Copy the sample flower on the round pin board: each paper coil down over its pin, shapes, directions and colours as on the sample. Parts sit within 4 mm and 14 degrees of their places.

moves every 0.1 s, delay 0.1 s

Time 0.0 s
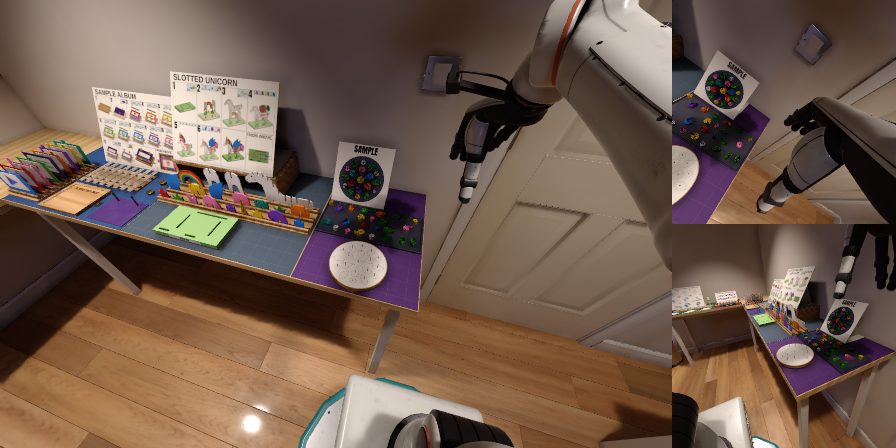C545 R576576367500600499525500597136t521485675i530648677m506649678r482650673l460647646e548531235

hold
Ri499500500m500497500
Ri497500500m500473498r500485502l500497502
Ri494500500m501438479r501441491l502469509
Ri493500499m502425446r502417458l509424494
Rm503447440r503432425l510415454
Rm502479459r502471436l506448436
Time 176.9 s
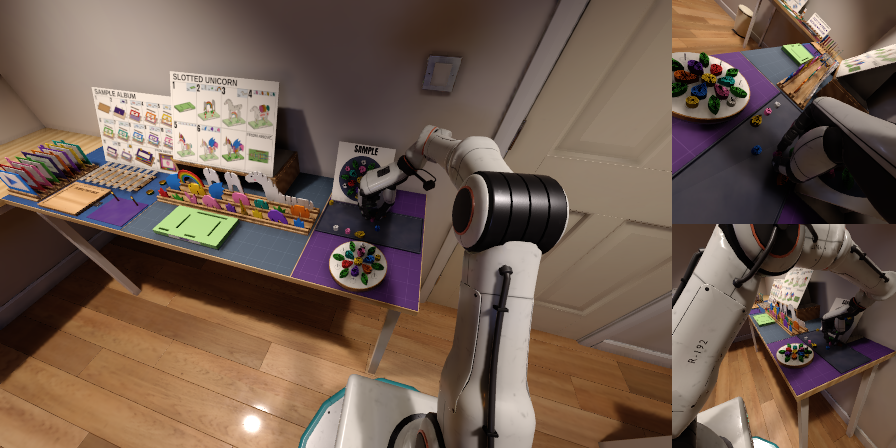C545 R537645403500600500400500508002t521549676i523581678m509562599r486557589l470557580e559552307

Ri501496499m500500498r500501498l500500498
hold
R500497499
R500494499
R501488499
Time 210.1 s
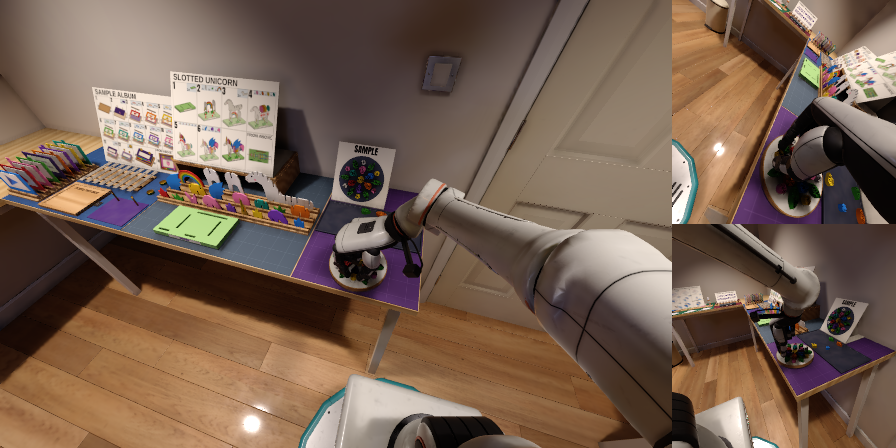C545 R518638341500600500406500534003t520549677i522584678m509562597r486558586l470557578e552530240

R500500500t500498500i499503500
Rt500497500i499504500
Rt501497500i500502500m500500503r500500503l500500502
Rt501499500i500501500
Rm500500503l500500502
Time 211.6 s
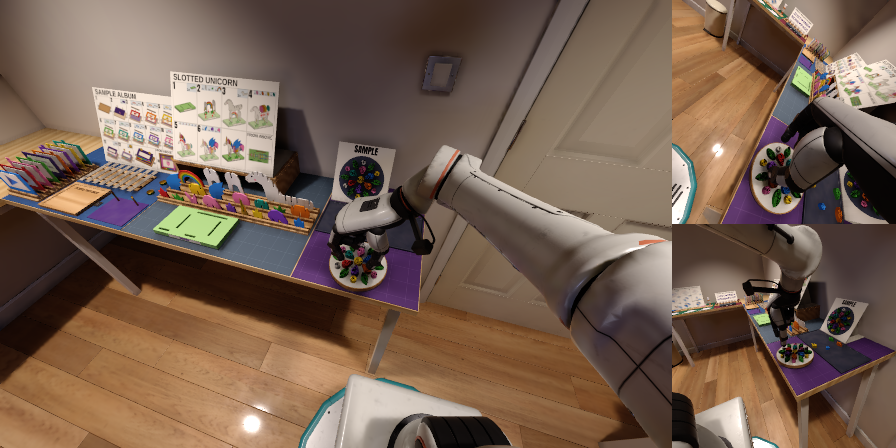C545 R518618341500600501406500534036t521527677i522606678m509562605r486557594l470556584e552531233

R501484500
R501491500
hold
hold
hold
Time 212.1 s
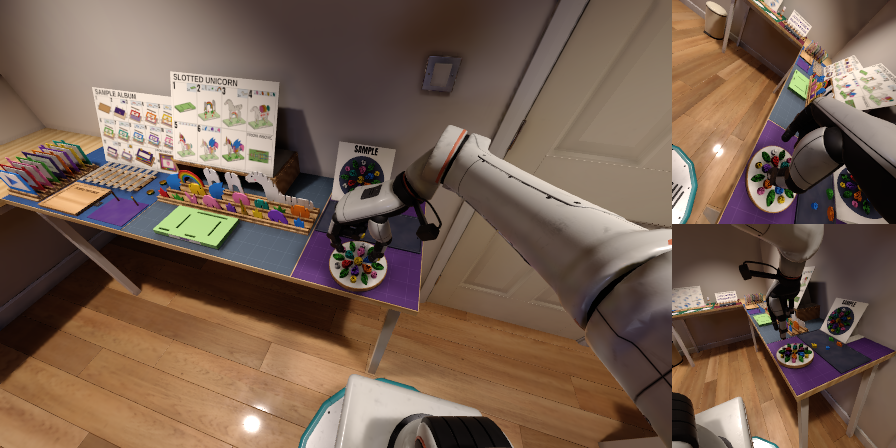C545 R518613341500600500406500534037t521526677i521607678m509562605r486557594l470556584e552531232

hold
hold
hold
hold
hold
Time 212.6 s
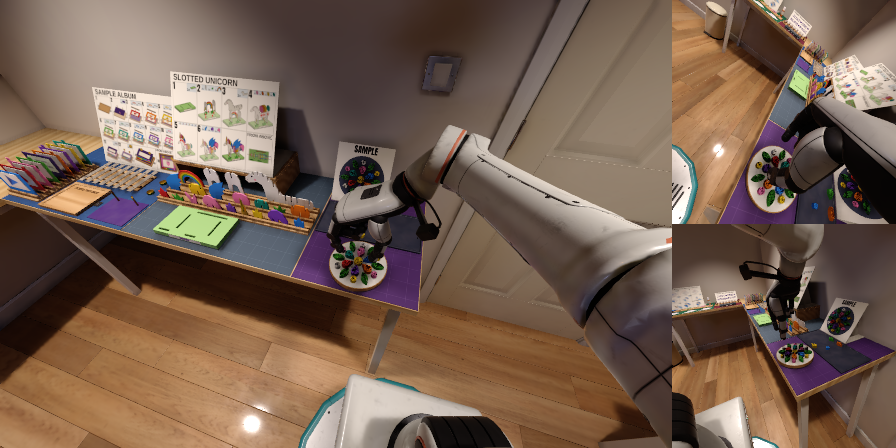C545 R518613341500600500406500534037t521526677i521607678m509562605r486557594l470556584e552531232

hold
hold
hold
hold
hold
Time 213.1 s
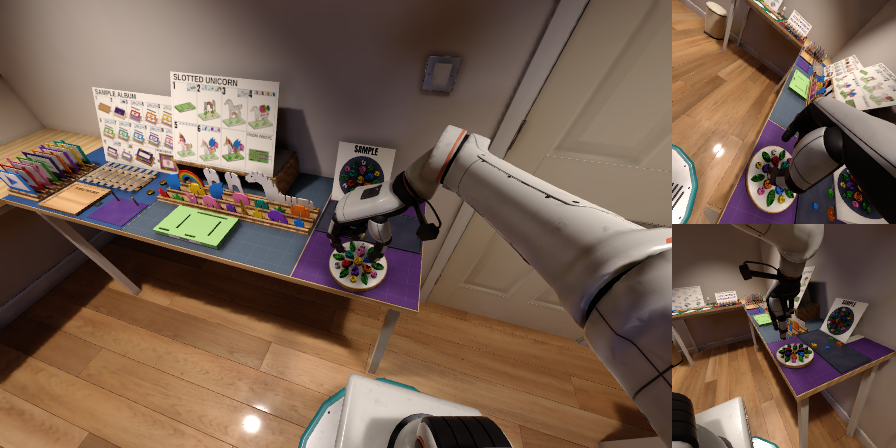C545 R518613341500600500406500534037t521526677i521607678m509562605r486557594l470556584e552531232

done
